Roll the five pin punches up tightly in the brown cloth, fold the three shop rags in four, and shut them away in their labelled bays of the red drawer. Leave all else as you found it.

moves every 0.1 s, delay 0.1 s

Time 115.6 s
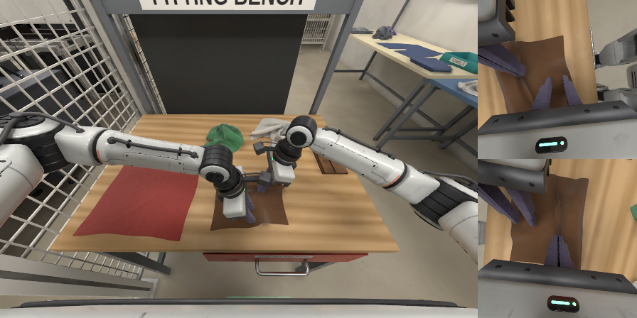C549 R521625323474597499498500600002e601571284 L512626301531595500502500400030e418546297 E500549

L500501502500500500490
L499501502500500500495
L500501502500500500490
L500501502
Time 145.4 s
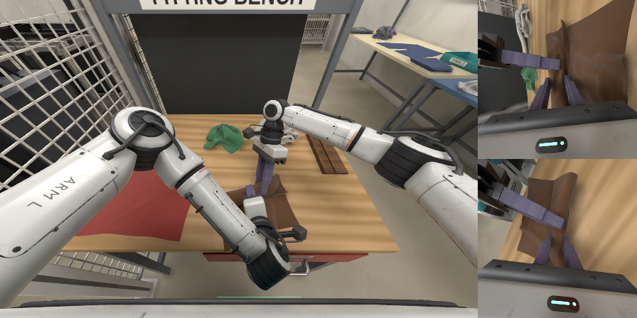C549 R521623320489590457465537586027e582557298 L512621317495556583521582446035e462545299 E500549

hold
R499500500500500500500
hold
hold
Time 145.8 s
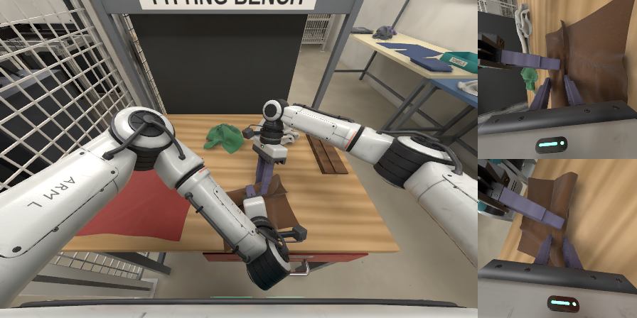C549 R521623320490590457465537586027e582557298 L512621317495556583521582446035e462545299 E500549

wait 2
L500497501500500500512
L499494502
hold
R500501500 L500495501
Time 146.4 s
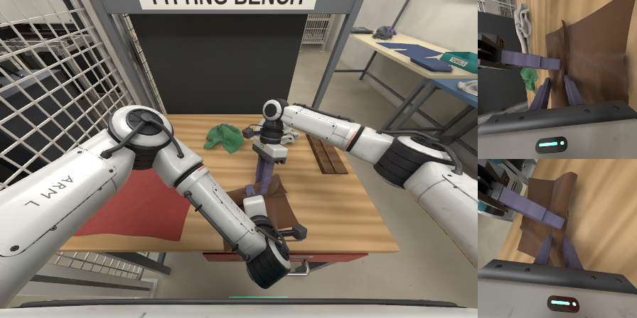C549 R521622321489590457465537586027e582557298 L512620317495557582521581445037e461544299 E500549

L500496496
L500494493
R501500499499500500490 L500493491
L500493491
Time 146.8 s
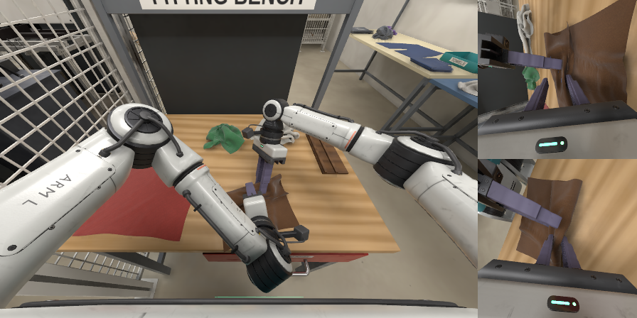C549 R521623321489590457465537586022e582557298 L512618316495556583521582446048e462544299 E500549

R500500499500500500500 L500496494
R500500500501500500507
hold
L500501500
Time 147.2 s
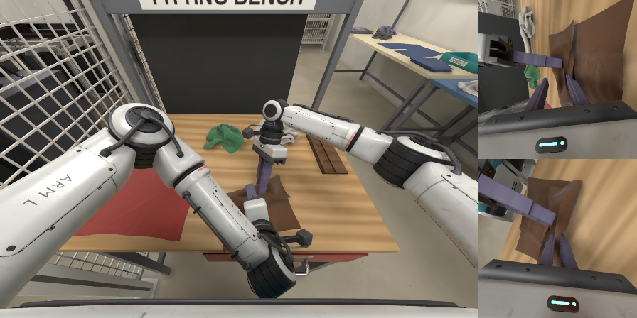C549 R521623320489589457466538586014e582558298 L512616314495556583521582446047e463543299 E500549

R500500500 L500500500
hold
hold
hold
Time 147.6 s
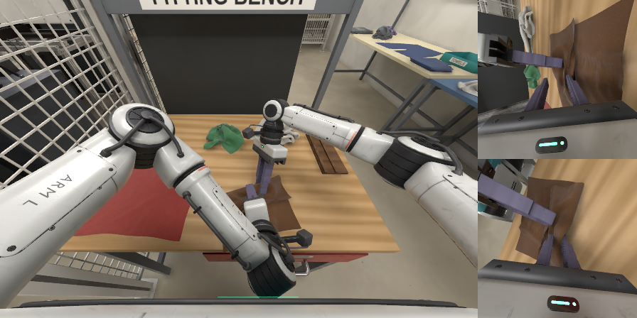C549 R521623321489590457466537586022e582558298 L512616314495556583521582446047e463543299 E500549

hold
hold
R501494502500500500506 L500494498
R501489505500500500512 L500488495
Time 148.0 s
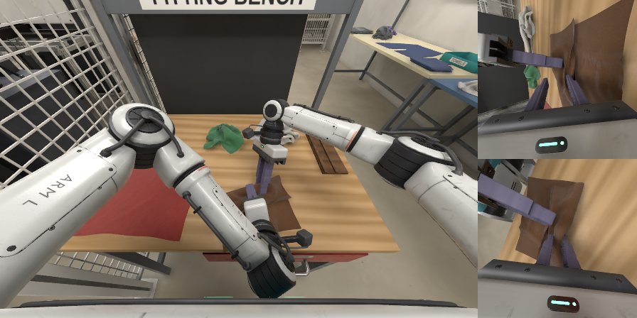C549 R521623321489590457466537586022e582558298 L512616314495556583521582446047e463543299 E500549

R501487506 L500486494
R502488505500500500511 L500488494499500500497
R504489499503500500500 L499493493493499498500
R505490492506500501500 L498497490487499496494
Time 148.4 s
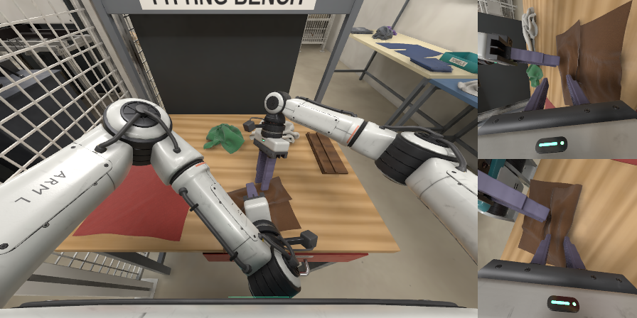C549 R521618323489590457465537586034e582555299 L512610311495556582521581446047e462541299 E500549

R505490489508499501500 L497498488484499495500e478487505
R505490489508499501500 L497498488484499495497e479482505
R505490489508500501500 L498499488484499495500e477488504
R505491489507500501497e512496496 L498499487484498495500e475496503
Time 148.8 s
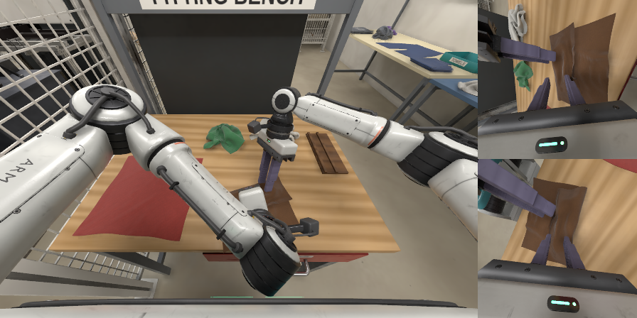C549 R523613319488594468464526590033e592553296 L511609306498573568527566430038e453536301 E500549

R505491489507499502500e519496492 L498499487484498495500
R506492488507499502500 L498500488484499496495
R507496486506500501500 L498502487485500496500
R508502483505500500500 L498504486485500496500
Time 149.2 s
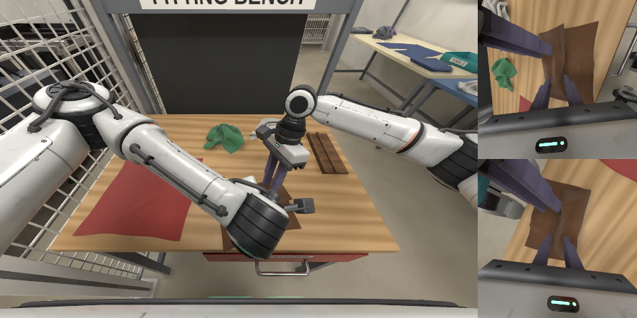C549 R526609314486597479463514592030e601551292 L510609301503588548533544417033e442536302 E500549

R508506482504500499500 L498506486486499497500
R508506482504500499497 L498506486486499497495
R508506482504499500500 L498506486486499497500
R509506482504499500500 L498506486486500497500
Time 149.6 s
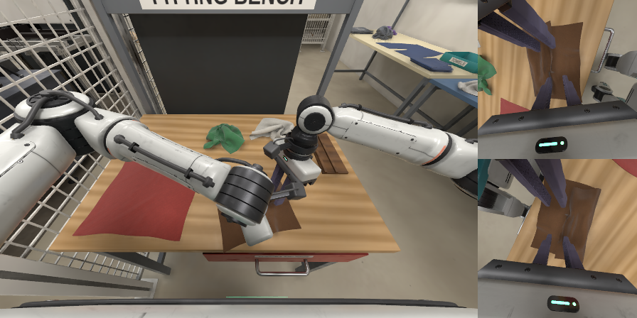C549 R529611306487598487464507593030e608552287 L509611294508596528536523410028e433540301 E500549

R509506482505500499496 L498505486486500497500
R508505484505500499500 L498504487487499497500
R505503490 L499503491492500498500
L499501497498500500497
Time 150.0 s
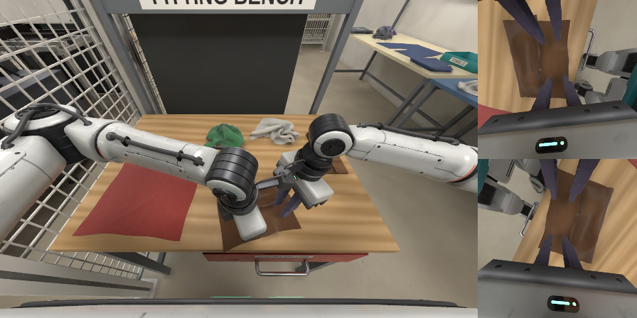C549 R533613298487599495463500593026e614553282 L508613288513599507537502407028e426544299 E500549

hold
L500500500500500500500
hold
hold
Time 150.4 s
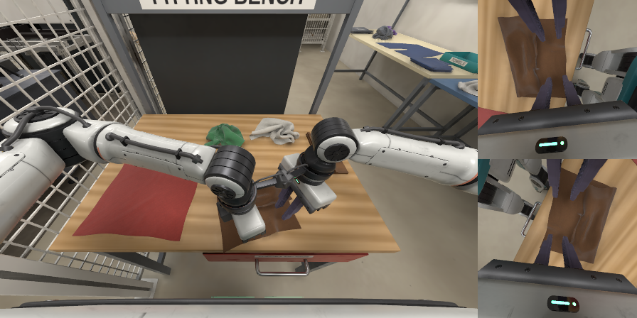C549 R534613298487599495463500593026e614553281 L508613287513599505537500407025e426545299 E500549

hold
hold
R500510495500501500500 L496510496500501500500
R499519490500502500497 L491520492500501500497
R499523488 L489523490500501500500e492510496
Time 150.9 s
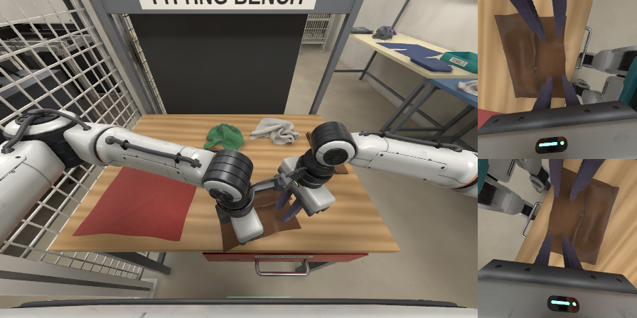C549 R534616296487599495464500593026e615554281 L507616286513599505536500407025e425546299 E500549

R499521488500501500500 L490521490500502500500e492507497
R500515493 L494515494e495505498
R500509498 L498508499e498504499
R500505500 L500505500e501504499
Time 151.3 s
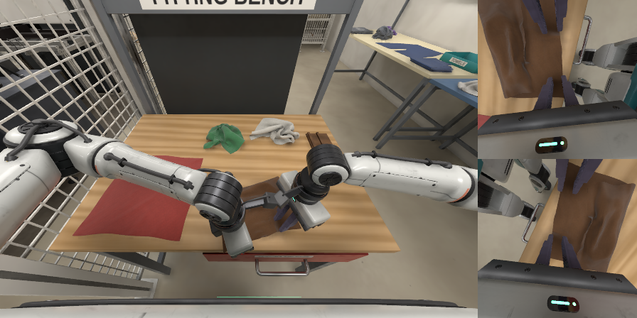C549 R534624292487599495465500594023e615558279 L504624283513599505535500406022e422550298 E500549

R500505500 L500505500
R500505500 L500505500
R500505500 L500504500
R500503500 L500502500
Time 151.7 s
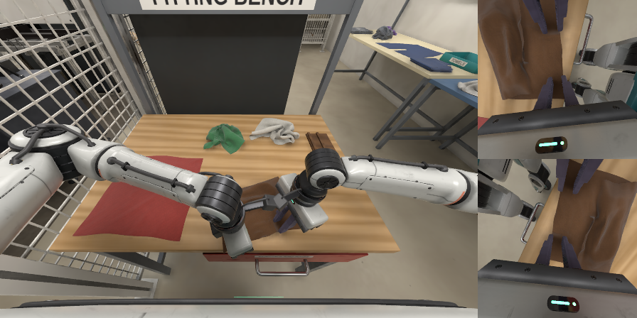C549 R533627292487599495465500594023e615559278 L504627283513599505535500406022e422552297 E500549

L500501500
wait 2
R500501501500500500495 L500501501500500500495
R500501502500500500490 L500501502500500500490
R499501502500500500490 L499501503500500500490
R499501502500500500490 L499501502500500500497
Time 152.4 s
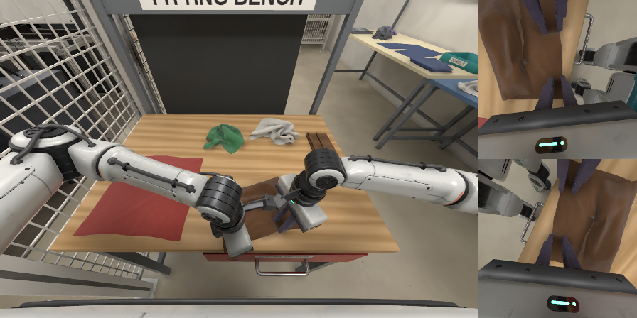C549 R533627293487599495465500594019e615559279 L504627283513599505535500406012e422552297 E500549

R499501502 L499501503
R499501503500500500493 L499501503500500500495
R500501503500500500493 L499501503
R500501502500501500493
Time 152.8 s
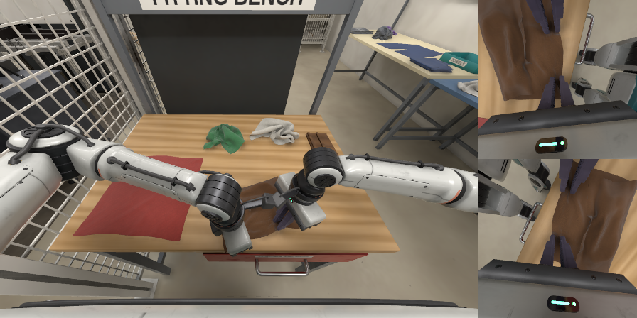C549 R533627294487599495465500594013e614559279 L503627284513599505534500406005e421552297 E500549

R500501501500501500506 L499501502
hold
hold
R500501501500500500495 L500501501500500500495
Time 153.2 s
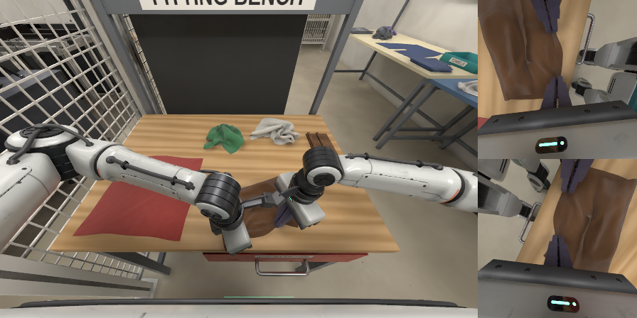C549 R533627294487599495466500594002e614559279 L503627284513599505534500406005e421551297 E500549

hold
R500501500
hold
hold
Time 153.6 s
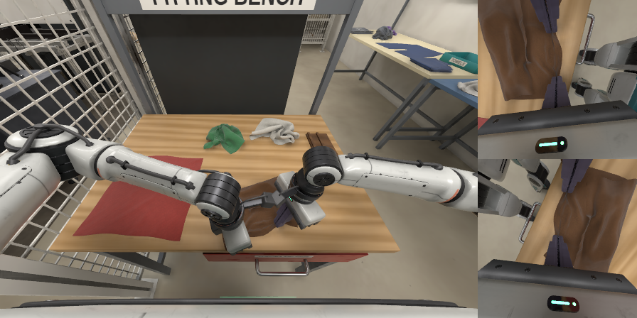C549 R533627294487599495466500594002e614559279 L503627285513599505534500406002e421551297 E500549

hold
hold
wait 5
R500496502 L499495503
R499490504 L499490505
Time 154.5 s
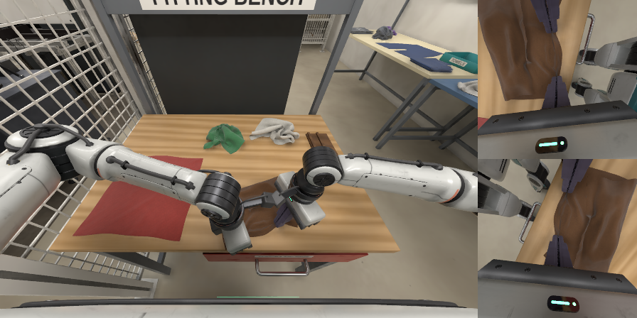C549 R533627294488599495466500594002e614559279 L503627285513599504534500406002e421551297 E500549

R499486506 L500487505
R499486506 L500487504
R499487507 L499487507
R499487508 L499488509
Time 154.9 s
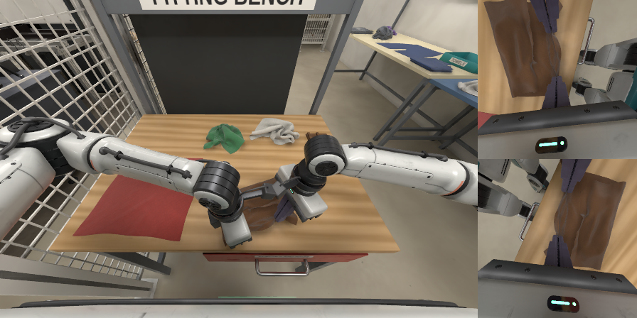C549 R533621297487599495466500594002e614557281 L503621287513599505534500406002e420549297 E500549

R499487509 L499488509
R499488510 L500487509
R499488510 L499488509
R499488509 L499489509
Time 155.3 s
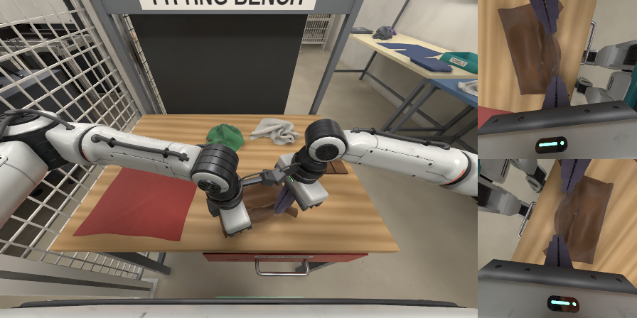C549 R532615301487599495466500594002e612555283 L503615291513599505534500406002e419545297 E500549

R498490511 L499490510
R498492512 L499491511
R498493512 L498492511
R498493512 L498493511
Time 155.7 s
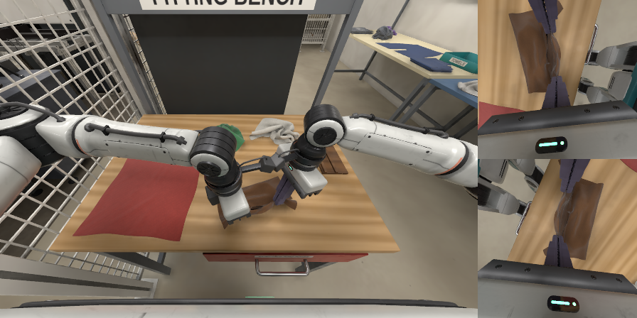C549 R531611306487599495466501594002e611553285 L502611295514599504534500406002e418542297 E500549

R498493512 L498493511
R498493513 L499493512
R498493515e496494505 L498493515
R497493517e495492506 L497493517
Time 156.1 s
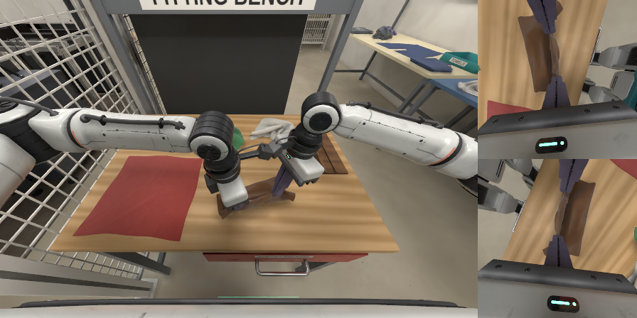C549 R530608311487599495466501594002e608551287 L501608301513599504534500406002e417541297 E500549

R496493518 L497494518
R497493519501500500500 L497494518
R497493519 L497493518
R496493519 L496493518
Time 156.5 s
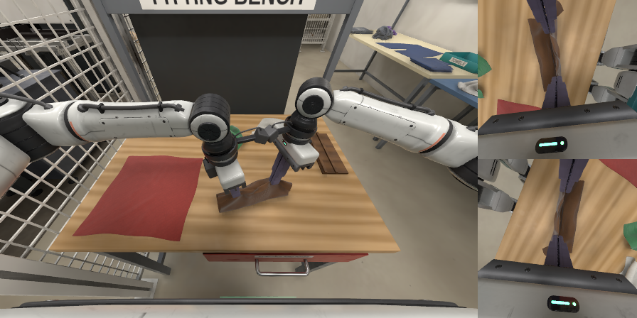C549 R529605319487599495465500594002e605548290 L500605308513599504534499406002e416539297 E500549

R496493518 L496493518e499492500
R496493517 L496494517
R497496510 L498496511
hold
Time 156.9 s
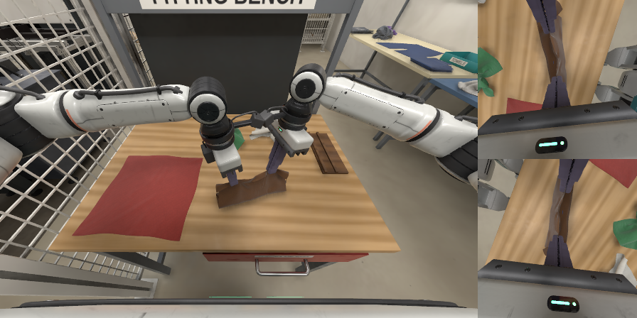C549 R527601327487599495465500594002e600547293 L498602316513599504534499406002e415536297 E500549

R500500500 L500500500
hold
hold
hold
R500497503 L500497502
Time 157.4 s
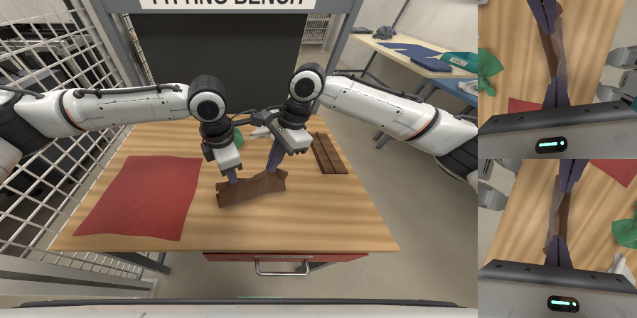C549 R527601327487599496466500594002e600546293 L498601316513599505534500406002e415536297 E500549

R499494506 L499494505
R498493507 L498493507
R499493506 L498494507
R499493506 L499494506
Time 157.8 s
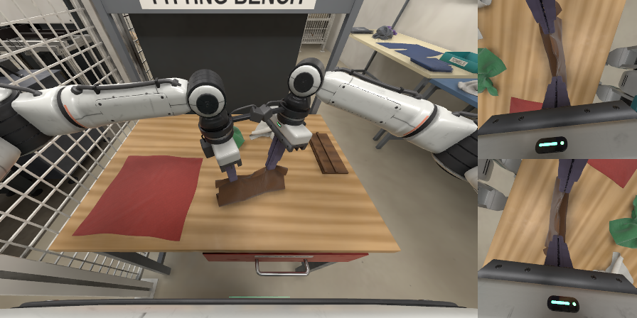C549 R526600329487599495466500594002e598545294 L497599318513599504534500406002e415535297 E500549

R499493507 L499493506
R498493507 L498493507
R497493507 L498493507
R497493507 L498493507
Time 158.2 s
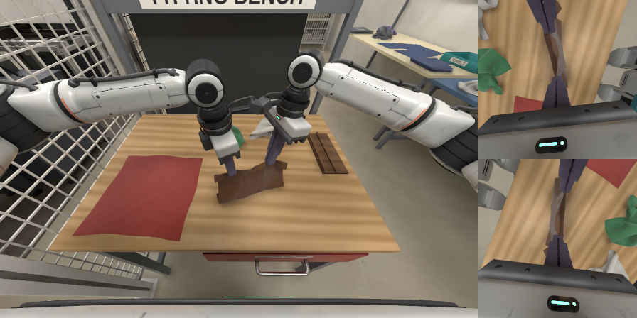C549 R526597332487599495466500594002e596544295 L497596321513599504534500406002e415534297 E500549

R498493507 L497493507
R498493507 L497493507
R498493506 L498494506
R498496504 L499496504
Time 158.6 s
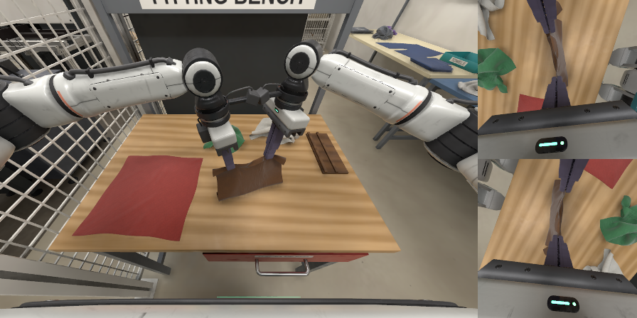C549 R525594335487599495466500594002e594542297 L495593324513599504534500406002e415533297 E500549

hold
hold
hold
hold
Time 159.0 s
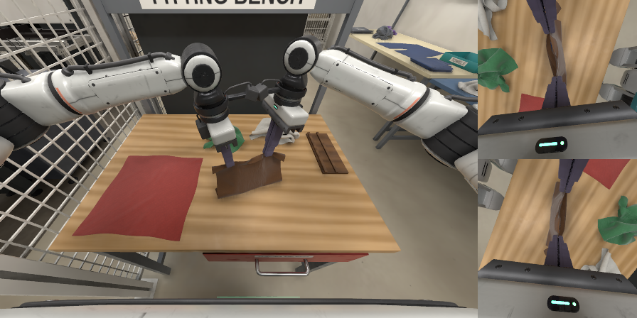C549 R524592336487599496466500594002e593542297 L495592325513599505534500406002e416532297 E500549

hold
hold
hold
hold
